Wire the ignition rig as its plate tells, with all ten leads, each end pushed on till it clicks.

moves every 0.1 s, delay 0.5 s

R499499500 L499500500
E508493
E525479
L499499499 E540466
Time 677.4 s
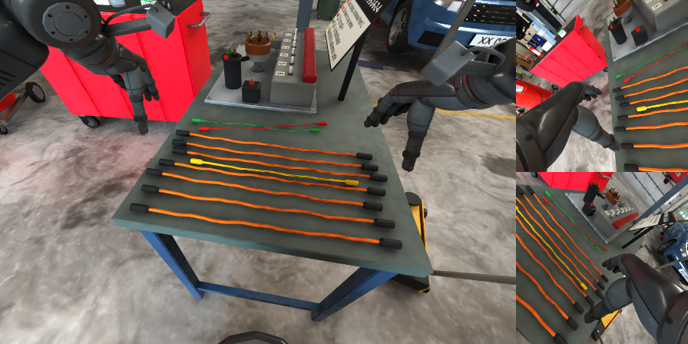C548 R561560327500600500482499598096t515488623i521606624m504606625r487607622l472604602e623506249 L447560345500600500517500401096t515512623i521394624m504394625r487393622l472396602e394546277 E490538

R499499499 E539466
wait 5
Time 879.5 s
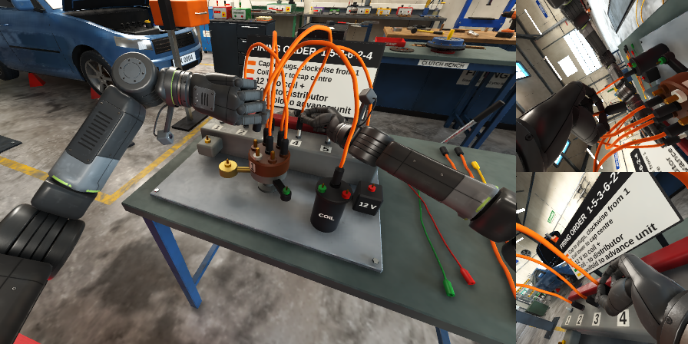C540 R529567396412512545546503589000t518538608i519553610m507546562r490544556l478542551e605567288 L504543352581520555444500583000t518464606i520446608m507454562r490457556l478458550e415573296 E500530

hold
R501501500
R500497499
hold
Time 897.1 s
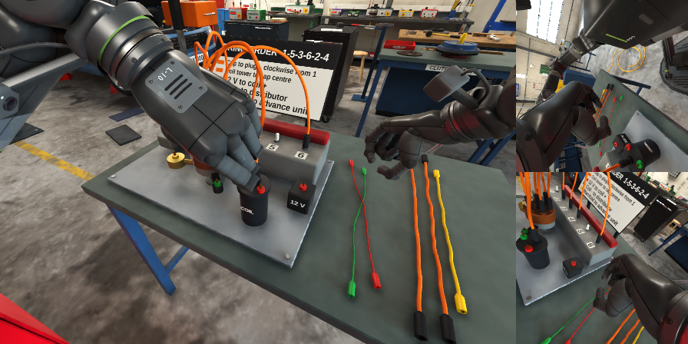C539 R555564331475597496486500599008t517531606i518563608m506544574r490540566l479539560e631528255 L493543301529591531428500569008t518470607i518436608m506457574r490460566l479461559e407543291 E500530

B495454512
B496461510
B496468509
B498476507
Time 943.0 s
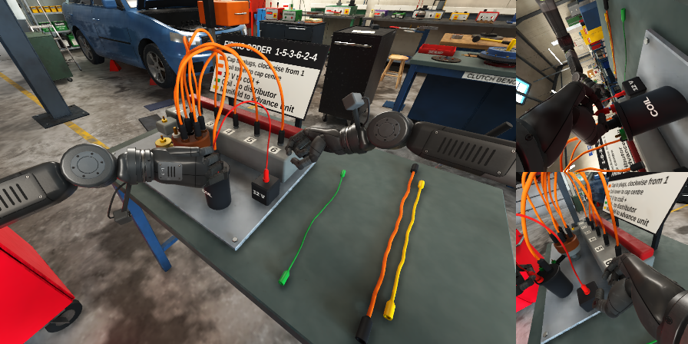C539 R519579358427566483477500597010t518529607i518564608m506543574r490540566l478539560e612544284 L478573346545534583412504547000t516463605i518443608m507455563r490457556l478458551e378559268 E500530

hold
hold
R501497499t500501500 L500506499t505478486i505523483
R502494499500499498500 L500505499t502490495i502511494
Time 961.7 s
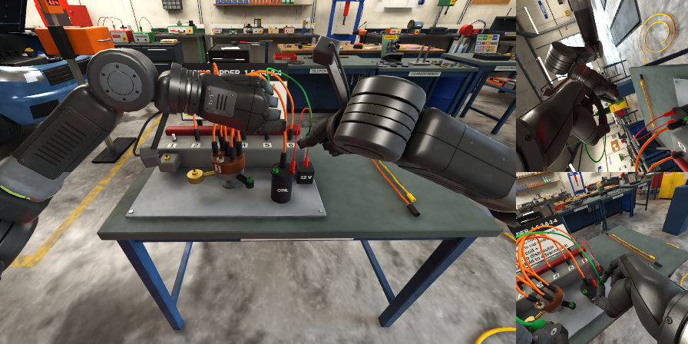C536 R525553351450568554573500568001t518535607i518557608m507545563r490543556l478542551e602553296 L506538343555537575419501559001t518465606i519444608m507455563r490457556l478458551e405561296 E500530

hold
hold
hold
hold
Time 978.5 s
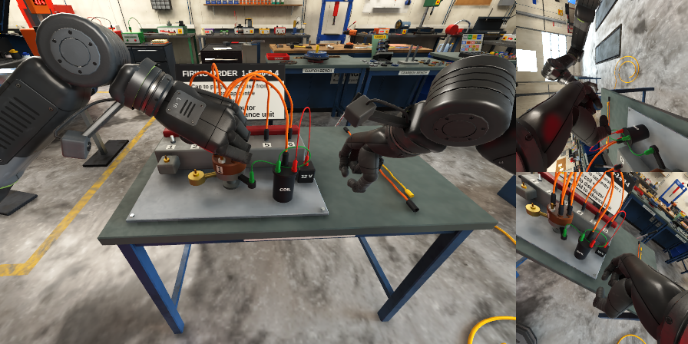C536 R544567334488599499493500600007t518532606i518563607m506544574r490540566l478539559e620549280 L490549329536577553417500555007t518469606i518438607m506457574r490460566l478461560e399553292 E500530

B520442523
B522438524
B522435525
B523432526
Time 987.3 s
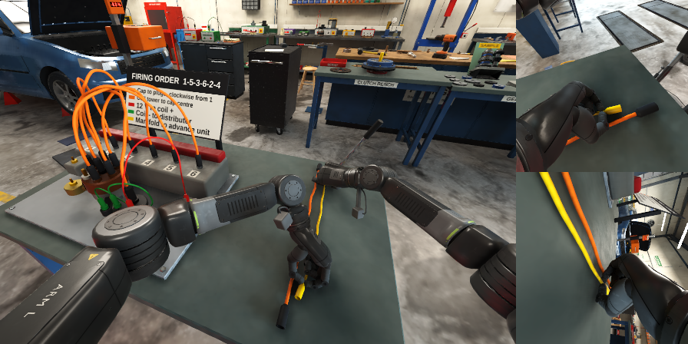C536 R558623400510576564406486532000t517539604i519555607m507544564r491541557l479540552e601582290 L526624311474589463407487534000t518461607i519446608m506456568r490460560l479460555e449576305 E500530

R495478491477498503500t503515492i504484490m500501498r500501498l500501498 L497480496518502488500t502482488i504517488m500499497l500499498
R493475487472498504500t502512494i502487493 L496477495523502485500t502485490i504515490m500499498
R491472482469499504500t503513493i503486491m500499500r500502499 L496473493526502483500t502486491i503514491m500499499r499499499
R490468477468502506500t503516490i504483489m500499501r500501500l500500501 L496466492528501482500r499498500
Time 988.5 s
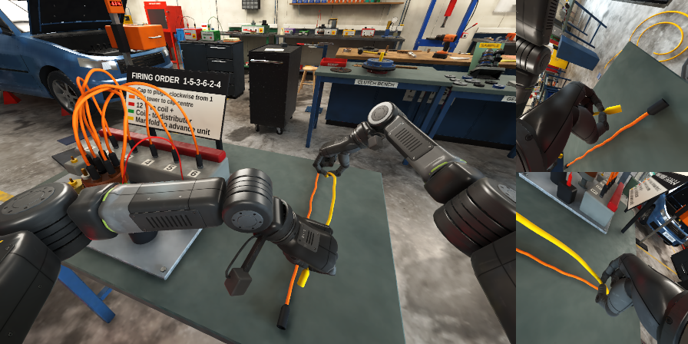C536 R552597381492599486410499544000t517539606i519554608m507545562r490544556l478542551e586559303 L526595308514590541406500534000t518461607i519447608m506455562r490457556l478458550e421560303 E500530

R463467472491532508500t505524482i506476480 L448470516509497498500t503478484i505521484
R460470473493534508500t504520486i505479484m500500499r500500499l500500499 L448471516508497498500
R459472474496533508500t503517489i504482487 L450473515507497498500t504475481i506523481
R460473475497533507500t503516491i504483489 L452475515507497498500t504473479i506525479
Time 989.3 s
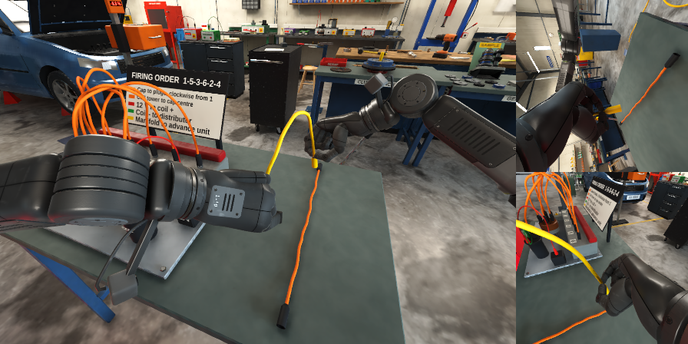C536 R528567356448582477459499591000t517539606i519555608m507545562r490543555l478542550e611554288 L496563316521563575404500528000t518461607i519447608m506455562r490457556l478458551e388549283 E500530

R459472475501534508500t505526480i506475478 L452474516507497498500m500500501r500501500
R458471475502535508500 L453475515507497498500l501501501
R462473477503532508500 L461479512506498499500r500500501
R468477480503527506500e444461514 L471484509505498499500r500500501
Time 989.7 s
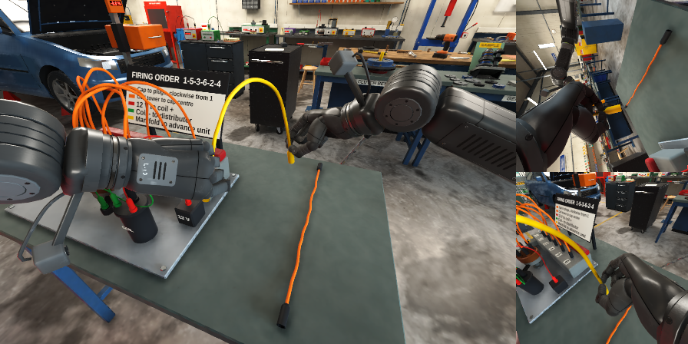C536 R512557347435576502502499600000t517539606i519554609m507545562r490543555l478542550e611545288 L477553323519555581403499524000t518461607i519447608m506454561r490456555l477457550e376550268 E500530

R480485487502518504500e457470506 L485490505
R490491492501511502500t505525481i506475479e474482502 L495495502
R498496497t505522484i506477482e487493501 Lm500501501
Rt504519488i505480486m500500499r499500499l500500499
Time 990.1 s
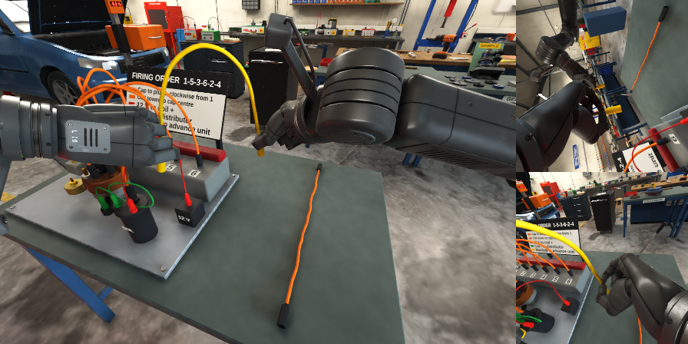C536 R495545338435568535547499588000t517539606i519555608m507545562r490543556l478542551e592533298 L458543329518546587402500520000t518462607i519447608m506454562r490457555l478458550e370551254 E500530

Rt503515491i503484489m500501498r499501498
Rt503513493i503486491m500500499r500500499
R500499498500500500500
Rm500500501r500500501l500500501
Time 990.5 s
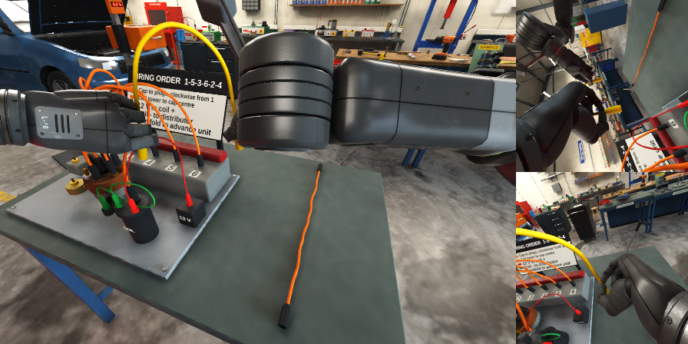C536 R490541335440565548562500578000t517539606i519555609m507545562r490543556l478542551e580525300 L454541331517544588402500519000t518462607i519447608m506455562r490457556l478458550e369552253 E500530

Rm500500501
L503498498
Rl501500500 L504498498
hold
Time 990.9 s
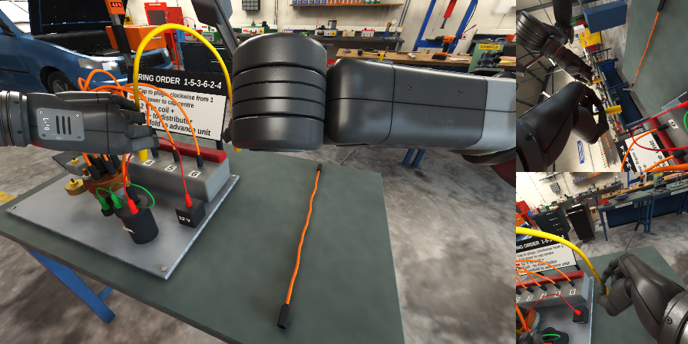C536 R489542336440565548562500578000t517539606i519555609m507545561r490543555l478542550e579525300 L454541331517544588402500519000t518462607i519447608m506455563r490457556l478458550e369552252 E500530

hold
hold
hold
B500503499
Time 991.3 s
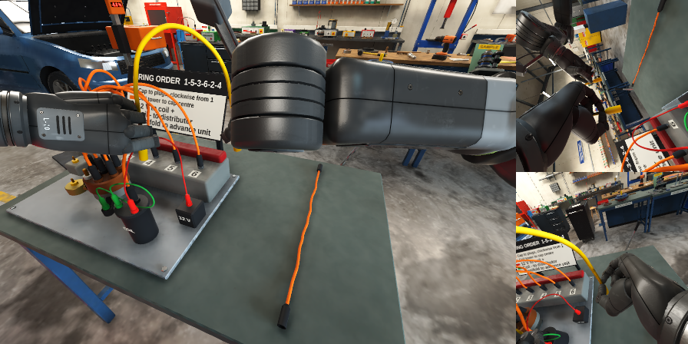C536 R489542335440565548562500578000t517539606i519555609m507545562r490544556l478542551e579525300 L454541331517544588402500519000t518462607i519447608m506455563r490457556l478458550e369552253 E500530

B499508497
B498514495
B497520493
B496525492
L499499499 B495530490
B495535488
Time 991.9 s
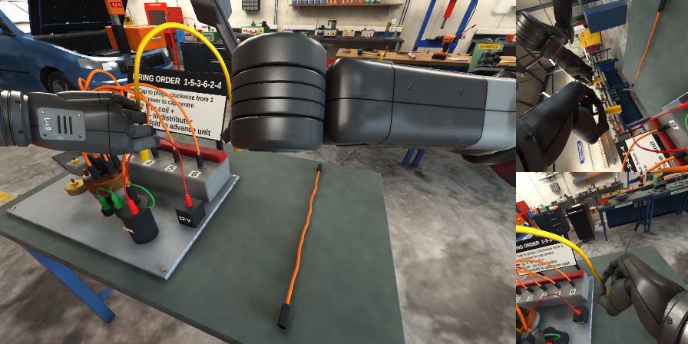C536 R489542336440564548562500578000t517539606i519555609m507545562r490544556l478542550e578525300 L454541331517544588402500519000t518462607i519447608m506455563r490457556l478458550e368552252 E500530

B494540486
B494544485
B493549484
B493553482
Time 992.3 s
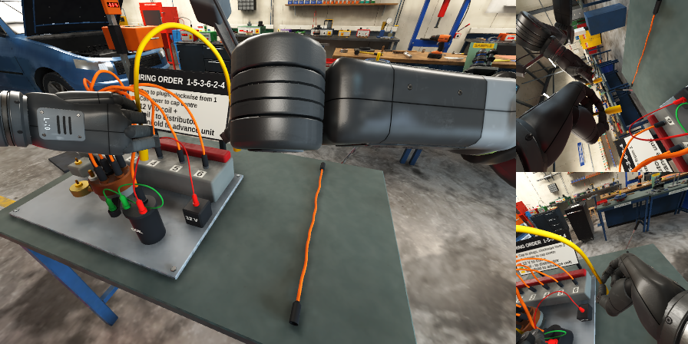C536 R489542335440565548562500578000t517539606i519555609m507545562r490544556l478542550e579525300 L454541331517544588402500519000t518462607i519447608m506455563r490457556l478458550e369552252 E500530

B492556481
B492559480
B491562479
B491565478
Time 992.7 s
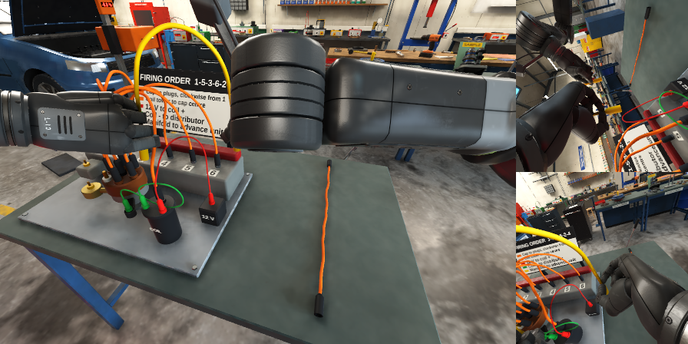C536 R489542336440564548562500578000t517539606i519555609m507545562r490544556l478542550e578525300 L454541331517544588402500519000t518462607i519447608m506455563r490457556l478458550e368552253 E500530

B491567477
B491568476
B491569476
B491570477
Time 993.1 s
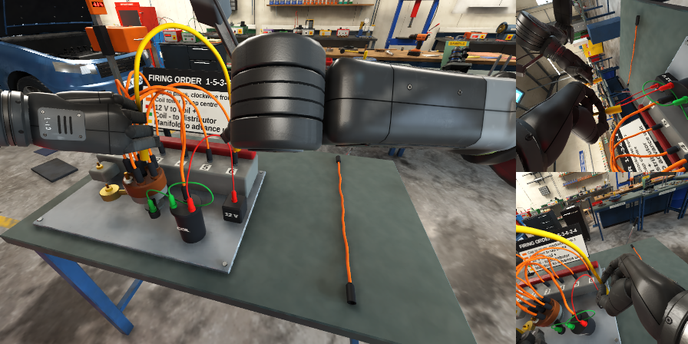C536 R489542336440565548562500578000t517539606i519555609m507545562r490544556l478542550e579525300 L454541331517544588402500519000t518462607i519447608m506455563r490457556l478458550e369552253 E500530

B491570477
B490569476
B490568476
B491567477
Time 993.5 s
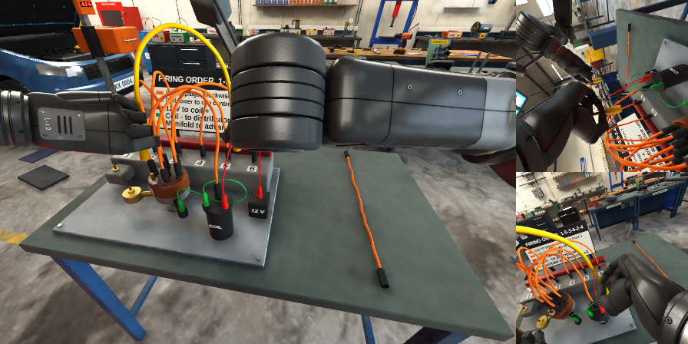C536 R489542336440565548562500578000t517539606i519555609m507545562r490544556l478542550e579525300 L454541331517544588402500519000t518462607i519447608m506455563r490457556l478458550e369552253 E500530

B491567478
B491564478
B492561479
B492558480
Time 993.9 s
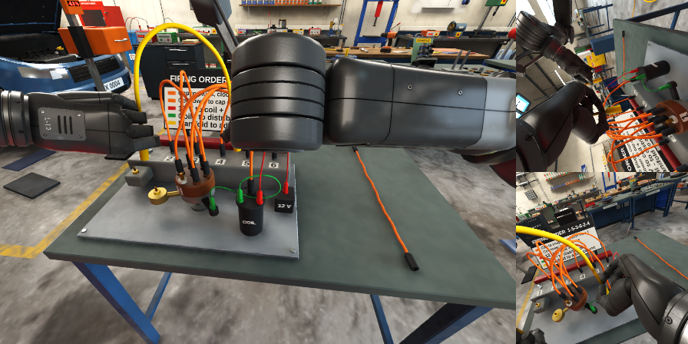C536 R490542336440565548562500578000t517539606i519555609m507545562r490544556l478542550e580525300 L454541331517544588402500519000t518462607i519447608m506455563r490457556l478458550e369552253 E500530

B492556481
B493552482
B494548484
B494543485
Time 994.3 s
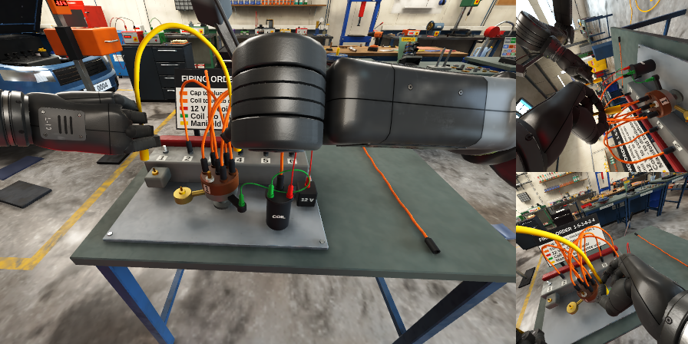C536 R490542336440565548562500578000t517539606i519555609m507545562r490544556l478542550e580525300 L454541331517544588402500519000t518462607i519447608m506455563r490457556l478458550e370552253 E500530

B494539487
B495535488
B496528490
B496523492
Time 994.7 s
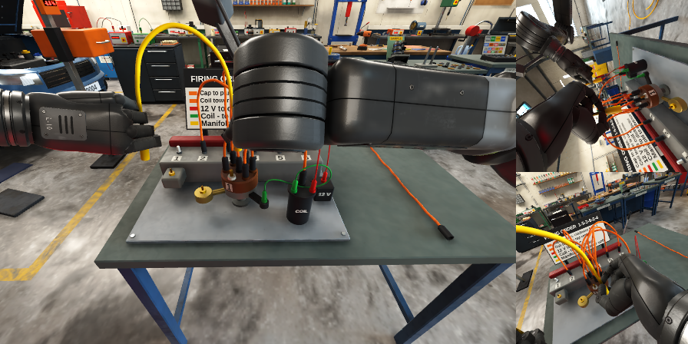C536 R490542336440565548562500578000t517539606i519555609m507545562r490544556l478542550e580525300 L455541331517544588402500519000t518462607i519447608m506455563r490457556l478458550e370552253 E500530

B497518494
B498513496
B499507497
hold
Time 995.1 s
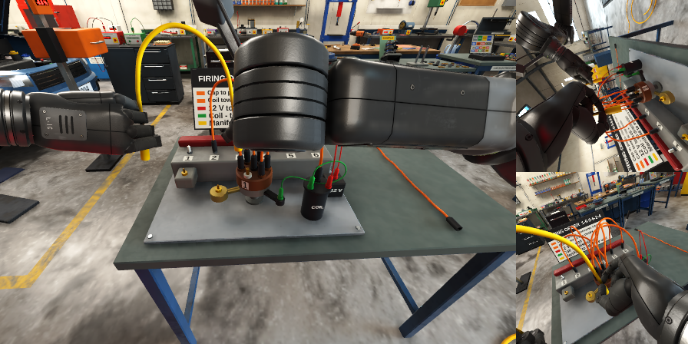C536 R490542336440565548562500578000t517539606i519555609m507545562r490544556l478542550e580525300 L455541331517544588402500519000t518462607i519447608m506455563r490457556l478458550e370552253 E500530

hold
hold
hold
hold
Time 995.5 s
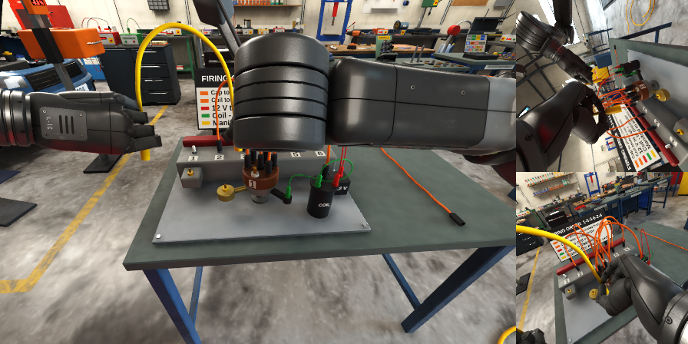C536 R490542336440565548562500578000t517539606i519555609m507545562r490544556l478542550e580525300 L455541331517544588402500519000t518462607i519447608m506455563r490457556l478458550e370552253 E500530

hold
hold
hold
hold
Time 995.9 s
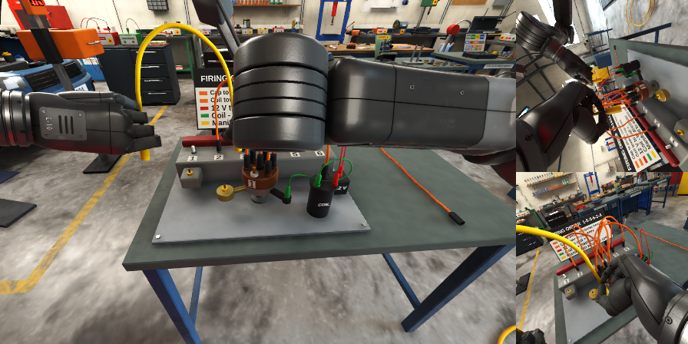C536 R489542335440565548562500578000t517539606i519555609m507545562r490544556l478542550e579525300 L454541331517544588402500519000t518462607i519447608m506455563r490457556l478458550e369552253 E500530

hold
hold
hold
hold
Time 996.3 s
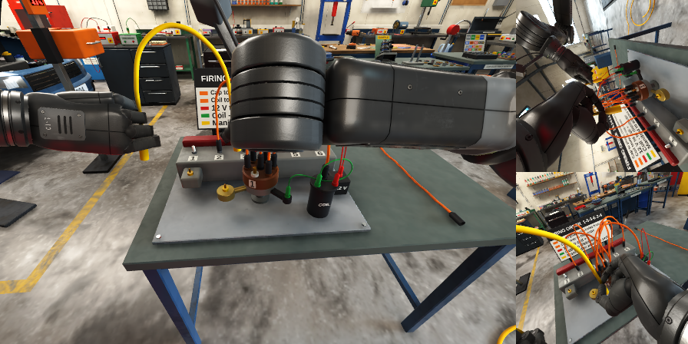C536 R489542336440565548562500578000t517539606i519555609m507545562r490544556l478542550e579525300 L454541331517544588402500519000t518462607i519447608m506455563r490457556l478458550e369552253 E500530

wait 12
R499504503 L500503504
R497510510500501500500 L498509511
R494520520500502500500 L496519521501501500500
R491528529501503501500 L495526531502501500500
R489536536500504501500e486521510 L493533539502501500500
R488539540500504500500t503515491i503485489e481520510 L492536544503501499500
R488540540501504500500t503517489i504482487 L491539545503502499500
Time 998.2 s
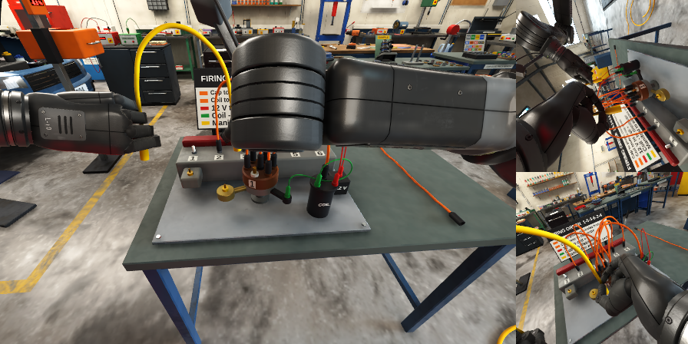C536 R489543337440565548562500578000t517539606i519555609m507545562r490544556l478542550e578526301 L454542333517544588402500519000t518462607i519447608m506455563r490457556l478458550e369552253 E500530

R488538537501504501500t504520487i505480485 L491539544t502484490i503515490
R491531530501504501500t504522485i505478483 L492539544502501500500t502482488i504517488
R493522522t505524482i506476480 L492537544503501500500t502484490i503515490e516521524
R497511512t506526480i507474478 L494535542503501499500t502482488i504517488e518521524
